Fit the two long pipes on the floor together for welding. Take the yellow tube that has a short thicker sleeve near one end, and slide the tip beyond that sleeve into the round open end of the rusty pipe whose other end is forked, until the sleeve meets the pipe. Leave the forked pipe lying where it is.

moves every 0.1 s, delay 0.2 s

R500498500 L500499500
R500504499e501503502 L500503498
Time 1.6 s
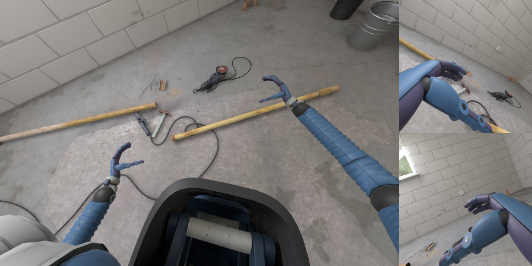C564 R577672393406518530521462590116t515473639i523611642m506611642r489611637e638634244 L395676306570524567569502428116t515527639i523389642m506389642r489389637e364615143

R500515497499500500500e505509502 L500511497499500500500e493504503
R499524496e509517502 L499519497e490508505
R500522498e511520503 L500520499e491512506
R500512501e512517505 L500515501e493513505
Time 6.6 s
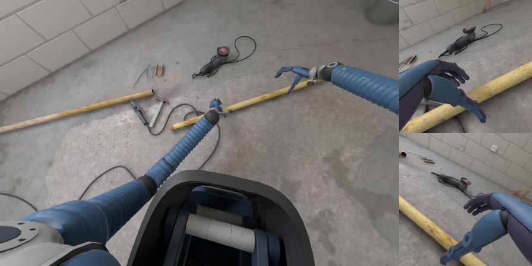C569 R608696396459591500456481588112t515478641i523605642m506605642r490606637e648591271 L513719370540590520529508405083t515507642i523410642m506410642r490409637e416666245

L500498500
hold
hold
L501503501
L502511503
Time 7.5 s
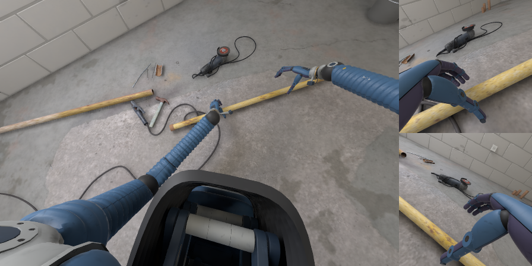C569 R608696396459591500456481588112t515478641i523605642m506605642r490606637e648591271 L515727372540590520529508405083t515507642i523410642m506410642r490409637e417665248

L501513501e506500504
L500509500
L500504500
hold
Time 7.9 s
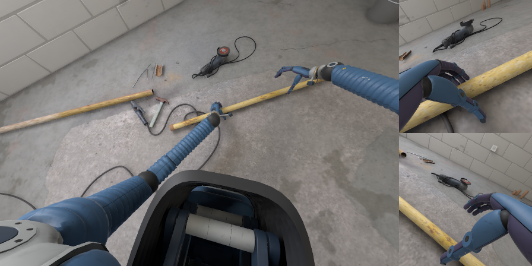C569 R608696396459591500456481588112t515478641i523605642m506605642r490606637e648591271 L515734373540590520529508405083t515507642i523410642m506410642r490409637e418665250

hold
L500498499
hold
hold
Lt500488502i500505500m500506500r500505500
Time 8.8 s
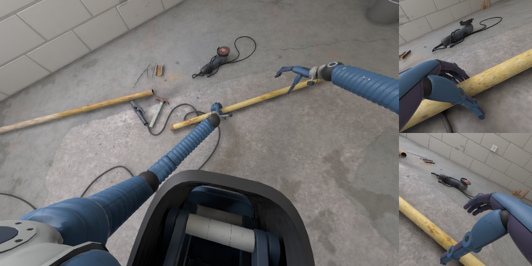C569 R608696396459591500456481588112t515478641i523605642m506605642r490606637e648591271 L515735372540590520529508405062t514492644i523414642m506415642r490414637e418665250

Lt506456494
Lt505457488i500501500
Lt504458484i500509499m500503499
L500495503501500500500t504460480i501517499m500506498
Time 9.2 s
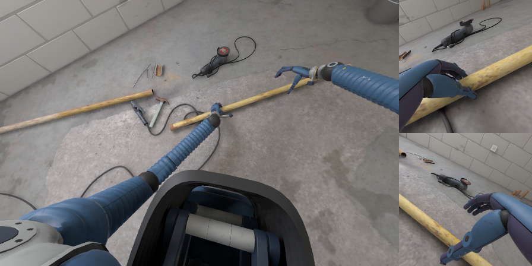C569 R608696396459591500456481588112t515478641i523605642m506605642r490606637e648591271 L515735372540590520529508405028t518454645i523409643m506413643r490414637e418665250

Lt504461478m500509497
Lm501512497r499501501
Lm501516496r499502502
L499493502t506462479m501518496r499503503
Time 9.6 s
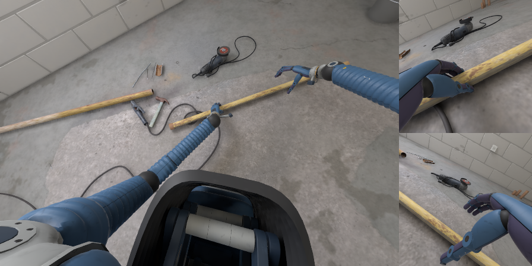C569 R608696396459591500456480588112t515478641i523605642m506605642r490606637e648591271 L515736372539590519529507405023t518445643i523403642m505411642r490413637e419665250

L499494501
L499494500
L499492500501500500500t508462480m501507500r500502500
L499489500m501511499r500503499
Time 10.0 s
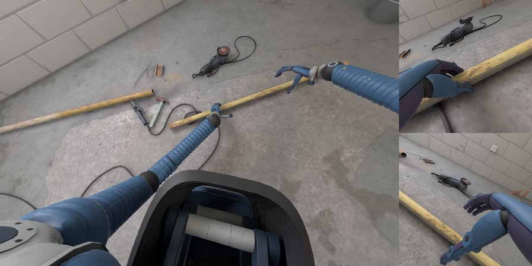C569 R608696396459591500456480588112t515478641i523605642m506605642r490606637e648591271 L515736372539590519529508405024t518446642i523403642m506411642r490413638e419665249

L499483501501500501500m501515498r499506498
L500476502i500523499m501518496r499509498
L500466503502500502500t506463480i500522499r499512498
L500461503502500503500t505462480m500518497r500513498e494497506
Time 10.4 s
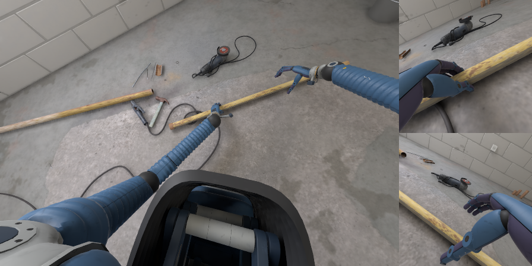C569 R608696395459591500456481588112t515478641i523605642m506605642r490606637e648590271 L515735370538591517529506404024t520445642i523402642m506411643r489412637e418665249

L500449501502500504500e495497508
L501445500501500505500e498497508
L502445502501499505500e502497510
L502449503502499505500e504497511
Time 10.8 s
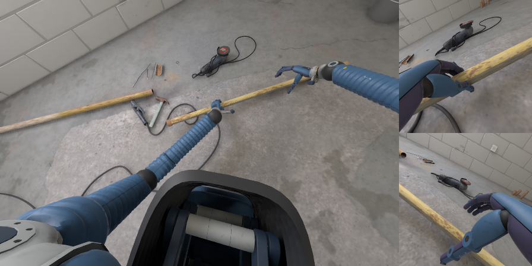C569 R608696395459591500456481588112t515478641i523605642m506605642r490606637e648590271 L515720371535593516528506404023t520445642i523402642m506412643r488415637e416664253

L502457501502499505500e504498509
L501466501502499504500e504499507
L500478501e503500504
Le502500501
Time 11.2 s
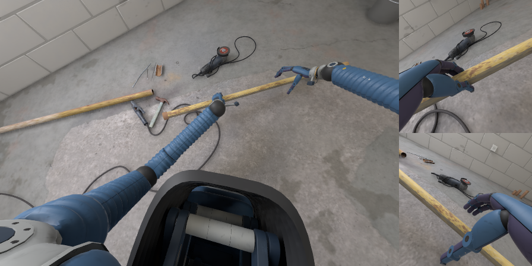C569 R608696395459591500456481588112t515478641i523605642m506605642r490606637e648591271 L516704371529595514527506404023t520445642i523402642m506412643r488415637e417663257

hold
hold
R494505505500499500500
R488514511
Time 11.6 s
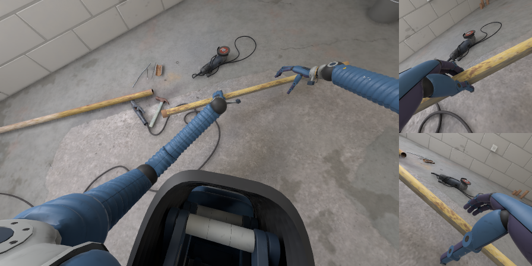C569 R608696395459591500456481588112t515478641i523605642m506605642r490606637e648591271 L517702372528595514527506404023t520445642i523402642m506412643r488415637e417662257

R482524514500498500500
R481529515500498501500
R479533512
R480534508500499500500
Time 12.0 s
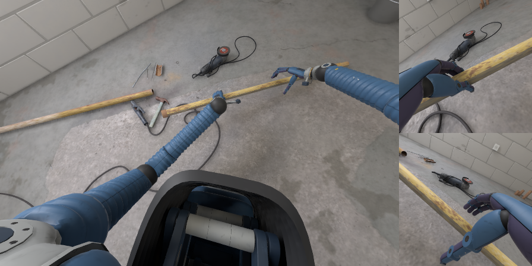C569 R603704400459591499454480587112t515478641i523605642m506605642r490606637e634599279 L517702372528595514527506404023t520445642i523402642m506412643r488415637e417662257

R483529504
R486522501
R491515499
R493509499 L499491499
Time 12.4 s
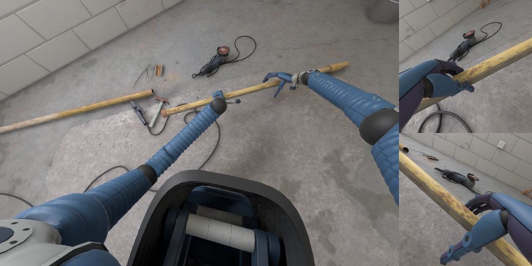C569 R595719404457590497453480586112t515478641i523605642m506605642r490606637e616609286 L517702372528595514527506404023t520445642i523402642m506412643r488415637e417662257

hold
hold
hold
hold
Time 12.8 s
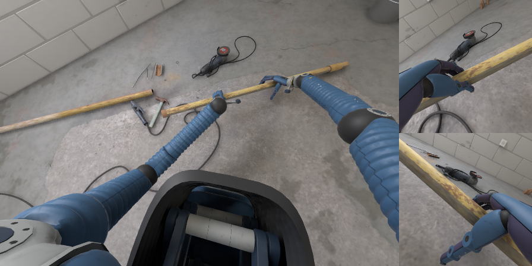C569 R593723404458591498453480586112t515478641i523605642m506605642r490606637e611611287 L517702371528595514527506404023t520445642i523402642m506412643r488415637e417662257

Rt499504500i500492500m500492500r500492500
R499496498t497506501i501481502m500482500r500482501
R499496498t494506500i504481501m501485501r498482501
Rt494507502i505481500m501482498r497482499
Rt496506502i501481498m499482496r497482498
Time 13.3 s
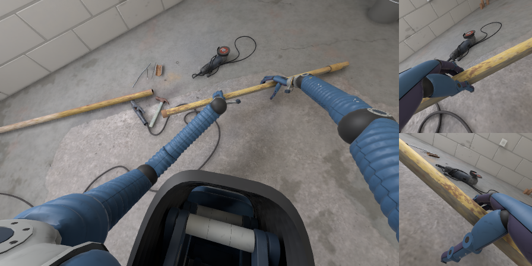C569 R593723404458591498453480586095t513483641i524592643m506593642r490593638e611611287 L517702372528595514527506404023t520445642i523402642m506412643r488415637e417663257

Rt498506502i497482497m498483496r498482497
Rt500509502i496483496m498483495r500483496
Rt502512502i496483495m499484494r501484495
Rt502514501i497484494m500485493r502484494
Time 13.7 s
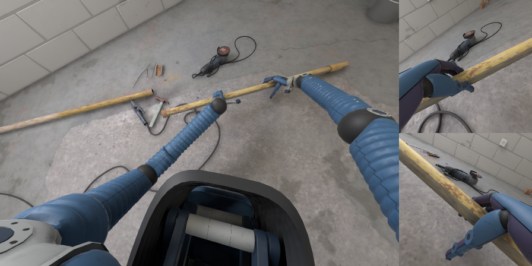C569 R593724404458591498453480586065t508490644i525568641m505572639r486571636e611611287 L517702372528595514527506404023t520445642i523402642m506412643r488415637e417663257

Rt503515501i498484493m500485492r502485493
Rt503519501i498485492m500486491r502486492
Rt504523500i498485491m500487490r502487491 L498490500
Rt504499498i500492500m501490499r502490498
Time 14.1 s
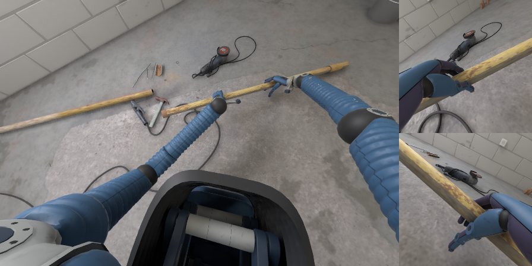C569 R593723404458591498453481586029t511507645i521549634m505551629r488550628e610611288 L517702371528595514527506404024t520446642i523402642m506412643r488415637e417663257

Rt504512498i498486490m501489489r501488490
Rt504528499i498486491m500489489r501489489
Rt500534500i497486489m500489488r501489489
Rt495528499i498488493m500491488r502491488
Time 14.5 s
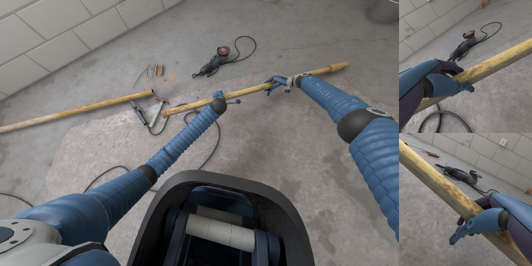C569 R593724404458591497454481587013t516513644i522545631m505536619r490535618e610611288 L517702371528595514527506404023t520446642i523402642m506412643r488415637e417663257

R499495497t490517497m500492487r502491488 Lt506461480m500504498r502500501
Rt489515497i499486493m501492487r502492487 Lt505462480m501507497r503499501
Rt489516497m501493487r501493487 Lt504461480m501508497r503500502
Rt489517497m501493487r500493487 Lt503462480m501512497r503504501
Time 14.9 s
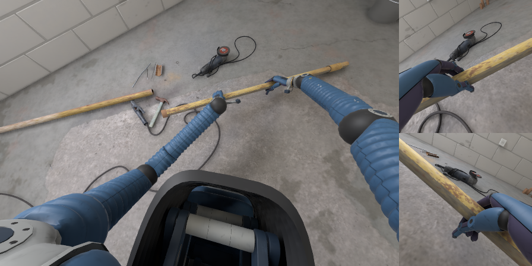C569 R593724404458591498453480586000t514525646i517545628m505528608r492525605e611611287 L517702371528595514527506404024t520445642i523402642m506411643r489413637e417663257

Lt502462480m501516497r502508500
Rt502514499r501494487 Lm501518497r500512498
hold
hold
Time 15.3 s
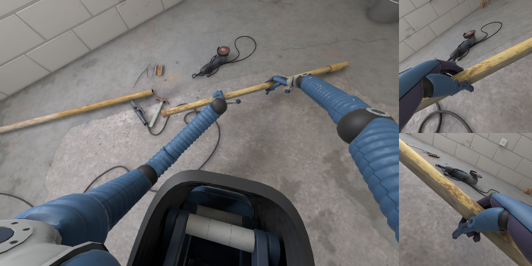C569 R593724404458590497453481586000t513525646i519544628m505527605r492525599e610611288 L517702371528595514528506404024t519444641i523401642m506410643r491411639e418663257

Rt497515498m501494492 Lt504485494i500492500m500492500r500491500
Rt493516498 Lt503526505i500487498m500481500r500482499
Rt491516497r501494491 Lt504539505i500483497m500481500r501482499
Rt491518497r501494490 Lt505540503i500485496m500481498r501482497
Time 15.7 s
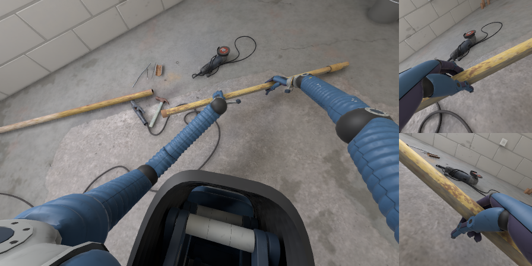C569 R593724404457590497453481586000t516523646i519543628m506527603r492524596e609612288 L517702371528595514528506404027t518444641i523398642m505407644r490408638e417663257

R501483505 L500508498t498531498i500494500m500484498r500487498
Lt494508498i500500501m500493499r499492500
Lt493499499i500504502m501500500r499497501
R501487499 Lt496494498m500504501
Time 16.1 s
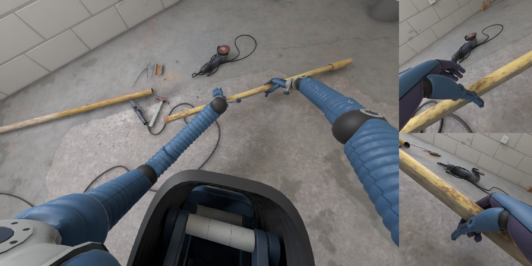C569 R592726403457590497453481587000t514522646i519543629m506526603r492524595e608612288 L516701372527595516528509404094t521491646i523382639m506381642r490385636e417662256

Rt500518498 Lt498495501
Rt499518498 Lt500495502
Rt497519498 Lt500495502
Rt494521498 Lt501495501
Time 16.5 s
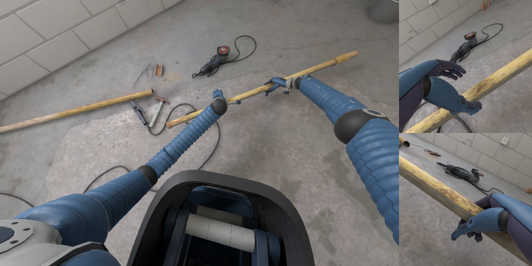C569 R592726403459591497453481586000t515520646i519543629m506526603r492524594e609612287 L516702371527595516528509404084t515484647i523385641m506385643r490384637e417663256

Rt491521498 Lt501495500
Rt489521497 Lt501495500
R501486500 L498488499t500499499
R501485500501500498500 L494472498t500497500e493497505
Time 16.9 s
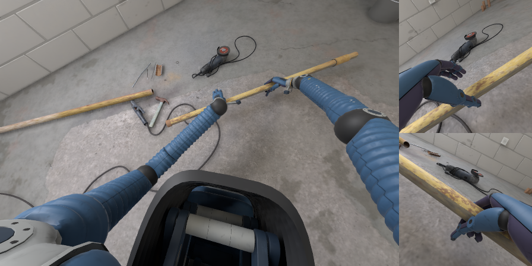C569 R592726403458591497453481586000t515521646i519544629m506526603r492524594e609612287 L516702371527595516528509404077t516477648i523385641m506385643r490384637e417663256

R501479501501499497500 L487459497t500496500e487496507
R502470502502499496500 L481453497t501495500e484495506
R503458502503498495500 L476452496t500499500e481494504
R504448502503497493500 L473453495501500500500t500502500e479493504
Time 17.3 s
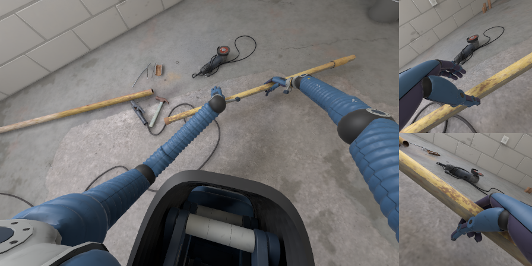C569 R592724403459591496453483586000t514521646i519543629m506526603r492524595e615609286 L513690371527595517528509404074t516473648i523385641m506385643r490384637e412661257

R506430504503496492500 L469456495t500502500e476493503
R506424505504493491500 L467458495501500500500e475493502
R506423507504491491500 L465457496502500501500e474492502
R503428507503490491500 L464460495502500501500e473491501
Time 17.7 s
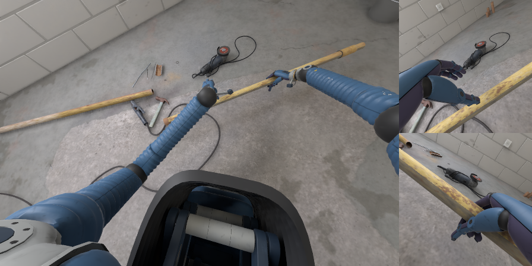C569 R593705404467594496448485584000t514521646i519544629m506526603r492524595e634592283 L500671369527595518528510405074t517474648i523385641m506385643r490384637e401658258

R503430508503489491500 L463462496502499501500t500499500e472490501
R504427510503489492500 L462461496503499500500e471489500
R504425512503489492500 L461461496503500500500e470488499
R503426513502488492500 L460463495502500501500e470487499
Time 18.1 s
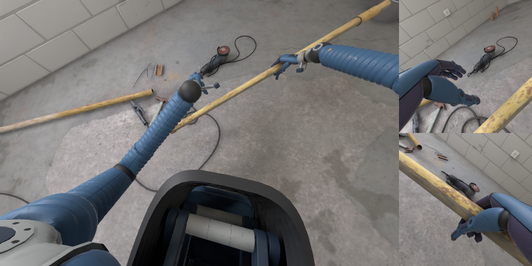C569 R595682406480598495436490576000t515521646i519544629m506526603r492524594e642572286 L485655368526594522529514405074t517474648i523385641m506385643r490384637e388654258

R503427514501488492500 L460463495502499501500e469485499
R503427515501487492500 L460463495503499500500t500501500
R502427516501486492500 L459464495503500500500
R500431517501486491500 L458465495502500501500
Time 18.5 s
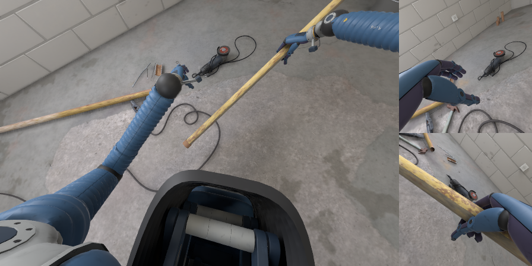C569 R597658411494600495423499564000t514521646i519544629m506526603r492524594e641555291 L468639366525593525530518406073t517473648i523385641m506385643r490384637e374647257

R499438517500485490500 L460467496502499501500e470481497
R499447516498484490500 L465470496t500499500e472482497
R497457513498484490500 L472476496501500500500
R496466509497483490500 L479482498501500500500
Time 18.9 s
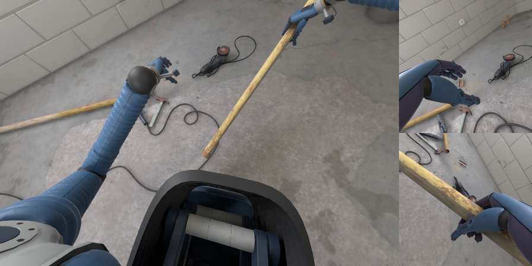C569 R599637418511599495412512546000t515521646i519544629m506526603r492524594e634543298 L451626365524593529530521407074t517474648i523385641m506385643r490384637e361639255

R494472505497483490500 L487487498
R492478502497483490500 Lt500501500
R491484497497483490500
R489491493496484491500
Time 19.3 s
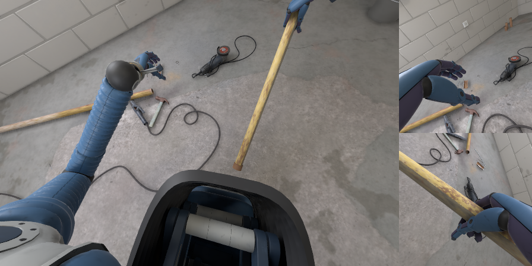C569 R598630421529595496407530524000t515522645i519545629m506527604r492524594e624538304 L443620364525592529530522407073t517473648i523385641m506385643r490384637e356636253

R488498489496484492500
R487505486495484493500 Lt500499500
R487513484495484493500 L500497499
R486520484494484494500
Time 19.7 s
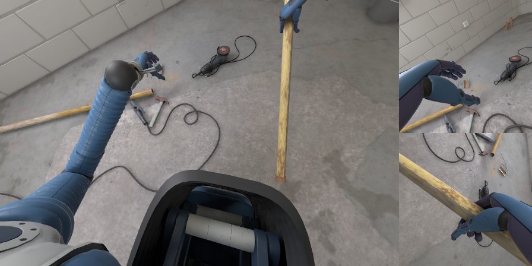C569 R596633418547588501412547499000t515522645i519545629m506527604r492524594e619536308 L443620364525592529530521407074t517474648i523385641m506385643r490384637e357636253

R486525485494484494500
R486528487494484495500 Lt500501500
R485528489494484495500e474523511 L500496499
R486527491494483496500e475526510
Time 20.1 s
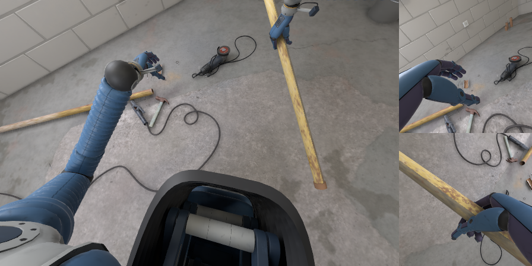C569 R591647412559581509423559475000t515522645i519546630m506527604r492524594e613541311 L443620364525592529530521407073t517473648i523385641m506385643r490384637e357636253

R486524493494482497500e480540507
R487521495495482498500e487546502 Lt500499500
R488516496496482499500e489537502 L500497499501500501500
R487509497497481500500e492517502 L500497499
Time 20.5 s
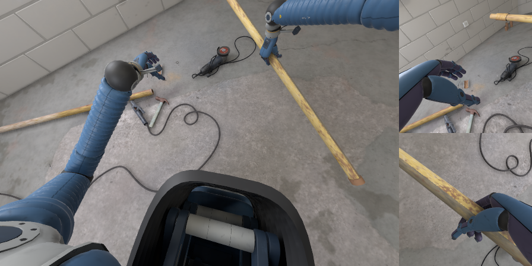C569 R587664410564574520439565454000t514523645i519546630m506527604r492525595e605554313 L443621364525592529530521407074t517474648i523385641m506385643r490384637e357636253

R485503498497480502500e494507503
R485498498496479503500e497504501 Lt500501500
R488494498496480504500e500503499 L501496499
R488492498496480505500
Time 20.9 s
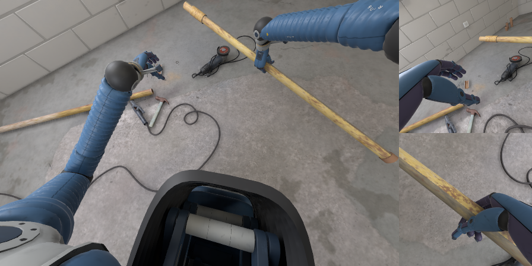C569 R582672410561571536459567438000t514523645i519546629m506527604r492525595e602557314 L443620364524592530530522407073t517473648i523385641m506385643r490384637e356636253

R488492497494480505500
R488493496493480505500 Lt500499500
R489492496491481506500e503509498
R490492496491481505500e503515497
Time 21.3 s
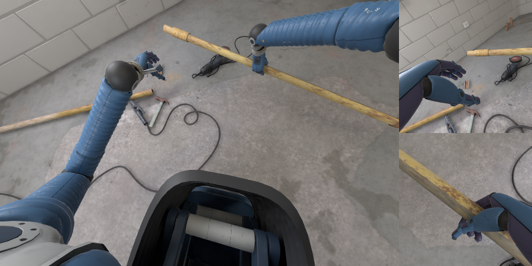C569 R576674411548573550479564426000t514523645i519546629m506527604r492525595e604557313 L443620364524592530530522407074t517474648i523385641m506385643r490384637e357636254

R490495496491482503500e498516498
R490498495490482501500e492513501 Lt500501500
R491499495490482499500
R492499494489482498500
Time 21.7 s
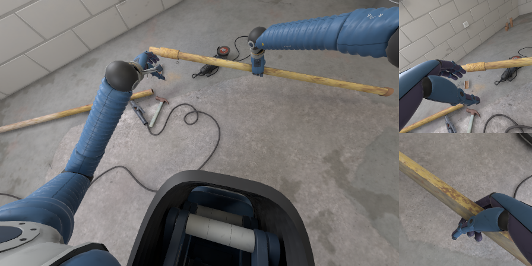C569 R571677411530578556500558419000t514523645i519546630m506527604r492525595e606561312 L443620364524592530530522407073t517473648i523385641m506385643r490384637e357636254

R493499495489484497500
R493499495490485496500
R494499495492487497500 Lt500499500
R497497495494490497500e494509499
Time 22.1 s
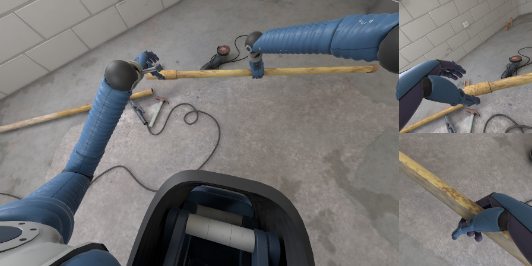C569 R568682410517582554523550417000t514523645i519546630m506527604r492525595e602563313 L443620364524592530530522407074t517474648i523385641m506385643r490384637e357636254

R498493496495493498500t502516499e497510498
R498492496494496499500t501516499e492517498
R499489498495498499500t500517499e495508498 Lt500501500
Rt496517498e495501501
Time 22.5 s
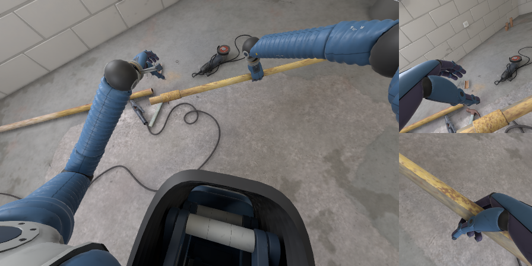C569 R565686409511583554538547420000t515522646i519545629m506527604r492525595e603567311 L443620363524592530530522407073t517473648i523385641m506385643r490384637e357636253

R500490496t494517498 L500499499
Rt491518497
Rt489519497 L500495499t500499500
hold
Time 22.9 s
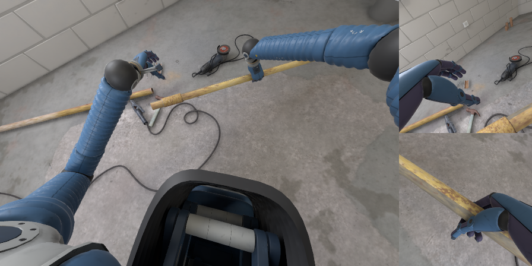C569 R565687409509584554540547421000t516522646i519545630m506527604r492524594e604567311 L443619363524592530530522407074t517474648i523385641m506385643r490384637e357636254

R500489497495502497500
R501488497496501497500 L501497498
R502485497 Lt500501500
hold
